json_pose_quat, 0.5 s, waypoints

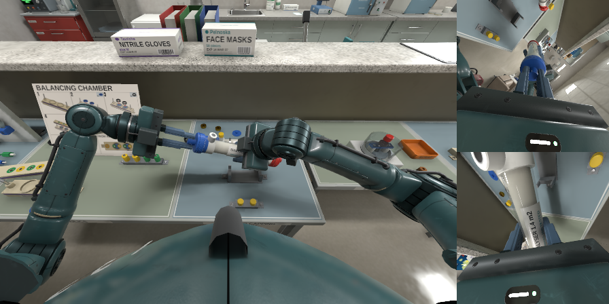R 442 -30 204, 52 41 -75, -84 13 -52, 39. L 419 102 271, 14 -90 -42, 50 -31 81, 17. Base. Head 0 48. Camera 108 0 573, 67 0 -74, 0 -100 0
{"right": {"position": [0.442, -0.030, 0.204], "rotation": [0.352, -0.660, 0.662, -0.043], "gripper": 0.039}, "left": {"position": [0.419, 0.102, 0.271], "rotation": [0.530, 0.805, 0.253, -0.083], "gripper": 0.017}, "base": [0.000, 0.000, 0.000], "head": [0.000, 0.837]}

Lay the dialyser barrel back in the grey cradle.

{"right": {"rotation": [0.354, -0.657, 0.664, -0.041], "gripper": 0.030}, "left": {"rotation": [0.535, 0.838, 0.103, 0.013], "gripper": 0.013}, "head": [-0.003, 0.836]}
